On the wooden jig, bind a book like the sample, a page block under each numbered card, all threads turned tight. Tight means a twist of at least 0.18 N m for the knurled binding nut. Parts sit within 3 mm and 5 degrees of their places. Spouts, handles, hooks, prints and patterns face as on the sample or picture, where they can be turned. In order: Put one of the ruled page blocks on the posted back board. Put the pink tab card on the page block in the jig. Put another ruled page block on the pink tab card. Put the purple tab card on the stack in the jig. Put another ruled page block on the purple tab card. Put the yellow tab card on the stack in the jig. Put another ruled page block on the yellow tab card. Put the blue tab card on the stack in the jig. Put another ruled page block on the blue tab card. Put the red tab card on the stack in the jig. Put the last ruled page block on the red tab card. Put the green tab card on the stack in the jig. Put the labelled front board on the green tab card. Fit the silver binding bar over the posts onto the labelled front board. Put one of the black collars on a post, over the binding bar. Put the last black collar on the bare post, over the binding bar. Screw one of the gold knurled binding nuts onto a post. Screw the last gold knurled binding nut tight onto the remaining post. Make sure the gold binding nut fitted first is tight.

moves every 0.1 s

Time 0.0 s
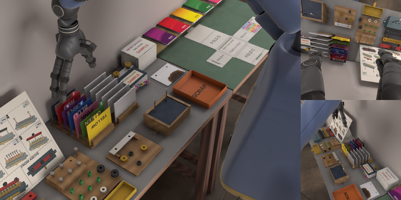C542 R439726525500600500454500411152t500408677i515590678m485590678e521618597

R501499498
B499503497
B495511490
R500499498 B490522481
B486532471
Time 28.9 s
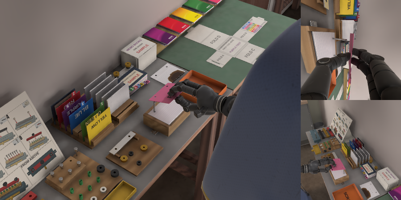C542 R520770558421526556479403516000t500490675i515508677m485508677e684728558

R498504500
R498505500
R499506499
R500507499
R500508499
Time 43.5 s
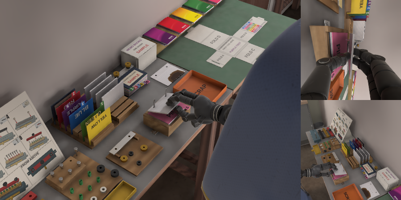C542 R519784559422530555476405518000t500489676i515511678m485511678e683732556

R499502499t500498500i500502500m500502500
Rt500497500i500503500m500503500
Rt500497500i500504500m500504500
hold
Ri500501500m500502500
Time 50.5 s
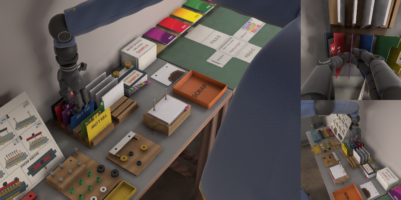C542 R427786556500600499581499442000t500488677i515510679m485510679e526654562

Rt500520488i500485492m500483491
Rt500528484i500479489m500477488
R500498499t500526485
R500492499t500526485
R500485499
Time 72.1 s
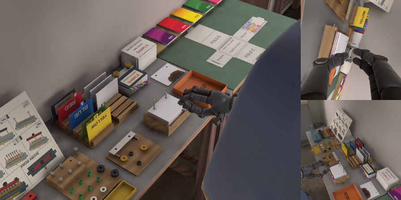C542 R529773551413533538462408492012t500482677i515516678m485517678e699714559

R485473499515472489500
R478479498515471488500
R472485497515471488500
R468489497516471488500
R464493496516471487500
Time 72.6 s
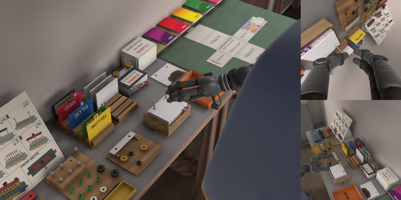C542 R516765549411544505460425447012t500482677i515516678m485517678e696695571

R460495496516471487500
R458496496516471487500
R457497496516470486500
R457497496517470486500
R458496495517471486500e419479534
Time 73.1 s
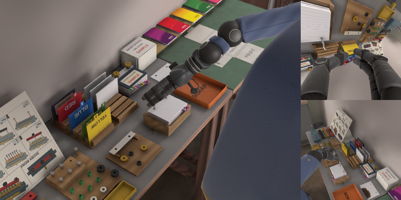C542 R496765546427565479483453413012t500482677i515516678m485517678e667690587

R458496494517472486500e413475531
R458495494516472487500e409473525
R459496494516473487500e408472519
R461496494516474488500e409469512
R462496494516475488500
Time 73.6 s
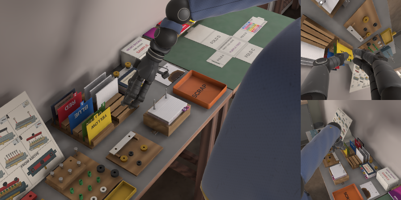C542 R476765543454584472521479404012t500482677i515516678m485517678e622678598

R463496494515476488500
R464497493515476488500
R464497493515476489500
R466498493515476489500
R468500492515476489500
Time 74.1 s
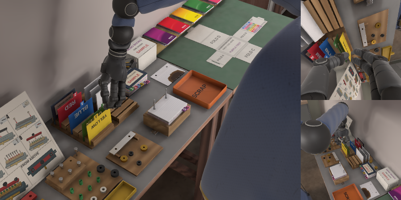C542 R459765540482597481558495419012t500482677i515516678m485517678e578661593

R469501492515476489500e418466468
R475505493514478490500e428464467
R482508495513481492500e439464468
R492513497509487494500e458475475
R497510499505493497500e476485485
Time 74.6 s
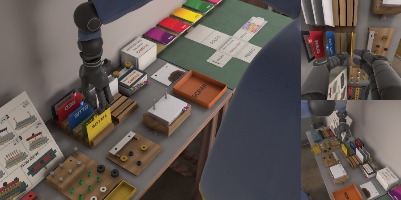C542 R450769539500600498581499441012t500482677i515516678m485517678e545644578

R501512499502497499500
R500506499
hold
hold
hold
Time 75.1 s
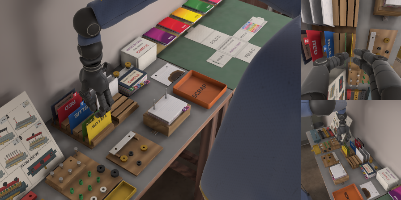C542 R450772539500600499582500442012t500482677i515516678m485517678e543644576

R500499498
hold
hold
hold
R500502499
R501506499
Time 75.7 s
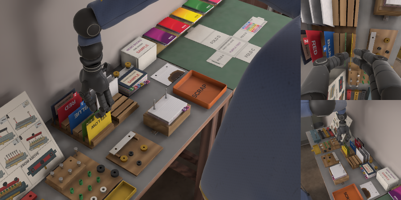C542 R450773539500600499582500442012t500482677i515516678m485517678e543644576

R501514498
R501519499
R501522498501500500500
R501521498t500504500i500496500m500495500
R502516496t500505500i500495500m500494500
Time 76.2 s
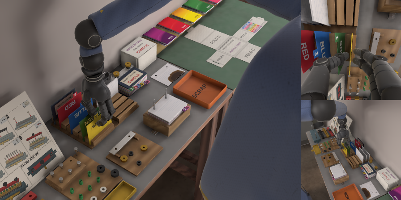C542 R451783539500600500582500442008t500484677i515515678m485515678e542651575

R502509497t500505500i500495500m500494500
R501503498t500505500i500495500m500494500
Rt500505500i500495500m500495500
Rt500505498i500496498m500495498
Rt500515492i500488494m500488494
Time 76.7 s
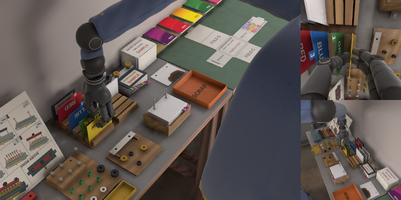C542 R451785538500600500582500442000t500489677i515510678m485509679e542653575

Rt500525485i500481490m500480489
Rt500527484i500479489m500478488
Ri500479490
R500493498m500478489
R500485499
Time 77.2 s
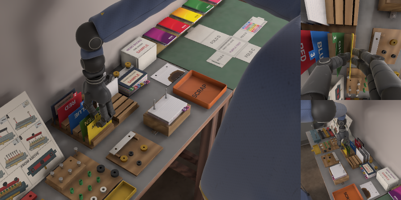C542 R451784538500600500582500442000t500491676i515509677m485508678e542652575

R500472499
R500461499
R499451499500501500500e505469504
R501448499498503500500
R504454501495508503500
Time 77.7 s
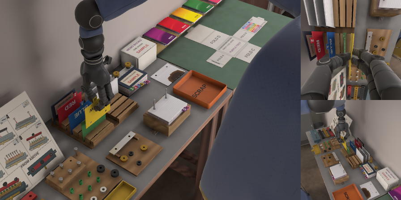C542 R451762538498600498580500440000t500491676i515509677m485508678e545639578

R510466503492513505500
R518481506489518508500e553503529
R524492507486521510500e567514533
R528497508485523510500
R529499507484524510500
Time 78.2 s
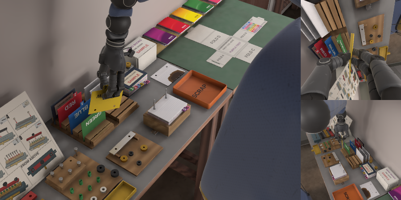C542 R462754542479596481555495416000t500491676i515509677m485508678e574642592

R528501506485523511500
R529501507485523511500
R529501507484524511500
R530502507484525511500
R531502507484525512500e587538498
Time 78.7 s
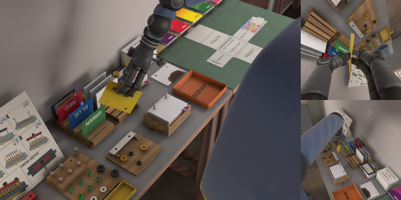C542 R476755546452583471517477404000t500491676i515509677m485508678e615661601

R532501507483526513500e591536492
R534502507482528514500e592535485
R536503507482529514500e591537478
R536501507482530514500e586532473
R536502506481530515500
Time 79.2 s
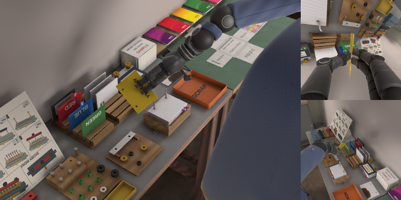C542 R493755551422560481479447418000t500491676i515509677m485508678e659678593

R536502506481531515500
R536503506481530515500
R534504506482530515500
R532506506483529514500e540521471
R530507505483529514500
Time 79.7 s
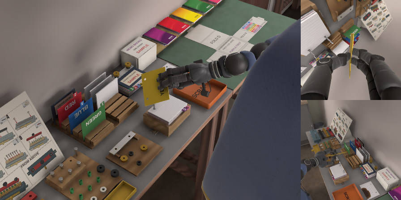C542 R511756556408538510461418457000t500491676i515509677m485508678e689689578

R527510504483529514500
R522513501483529513500
R517515501483529513500
R510517499484528513500e485557478
R505520497486526512500e477561477
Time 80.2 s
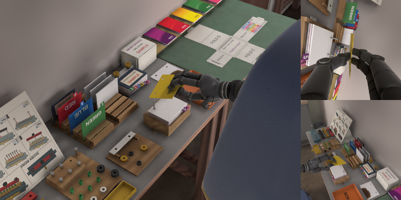C542 R520762559414527544471404503000t500491676i515509677m485508678e691709567

R501520496490520508500
R500518496493514505500
R500512497497508503500
R499507497
R499503498
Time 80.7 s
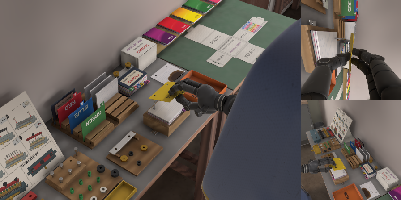C542 R521769559421526556480403516000t500491676i515509677m485508678e684726559

R499502498
hold
hold
hold
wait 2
R499501499
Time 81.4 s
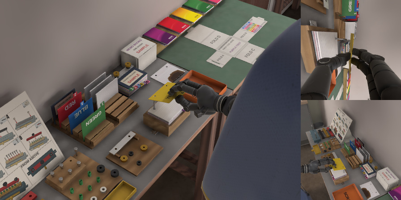C542 R521770558421526556480403515000t500491676i515509677m485508678e684727559

R499503499501500499500
R499505499
R499505499501500499500
R499507499
R500508499
